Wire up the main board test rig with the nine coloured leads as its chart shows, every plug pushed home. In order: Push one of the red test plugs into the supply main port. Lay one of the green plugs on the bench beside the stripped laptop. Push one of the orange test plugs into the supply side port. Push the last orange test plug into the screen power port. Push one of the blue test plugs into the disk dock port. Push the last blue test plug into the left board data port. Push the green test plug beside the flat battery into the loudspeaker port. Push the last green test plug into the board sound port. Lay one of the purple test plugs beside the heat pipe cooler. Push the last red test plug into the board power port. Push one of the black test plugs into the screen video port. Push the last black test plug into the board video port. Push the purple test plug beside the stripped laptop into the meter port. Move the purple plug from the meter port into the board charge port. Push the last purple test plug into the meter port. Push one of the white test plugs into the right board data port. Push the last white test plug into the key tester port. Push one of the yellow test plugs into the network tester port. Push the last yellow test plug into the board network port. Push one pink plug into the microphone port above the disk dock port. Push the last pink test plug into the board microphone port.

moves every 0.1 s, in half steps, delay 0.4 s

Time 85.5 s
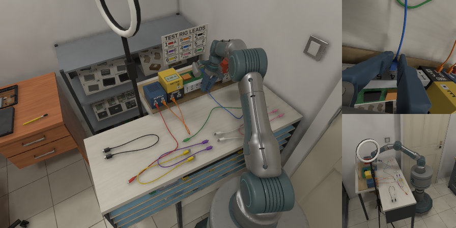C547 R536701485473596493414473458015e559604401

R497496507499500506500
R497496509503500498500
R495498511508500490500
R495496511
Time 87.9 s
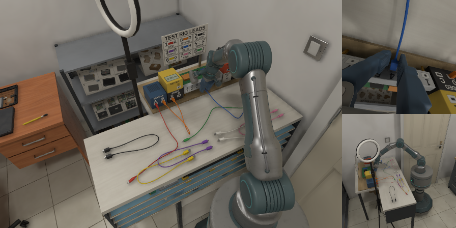C547 R536705488483594530410497457021e556591390

R501496497500500500480
hold
hold
hold
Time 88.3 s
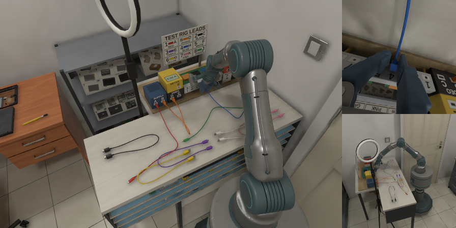C547 R536705489484593533410500457021e556590389

hold
R498498497
hold
R500498493
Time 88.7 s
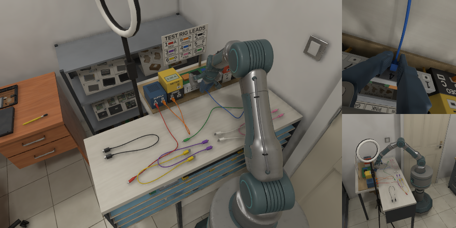C547 R536705488484593533410500457015e556590389

R502498489
R506498481
R510496472
R514492461
R517490461
R510494476
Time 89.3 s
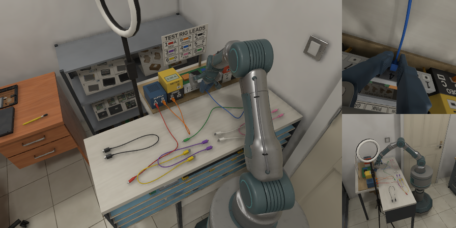C547 R536705488484593534410500457015e556589388

R503496491
hold
hold
R526492506503500501500
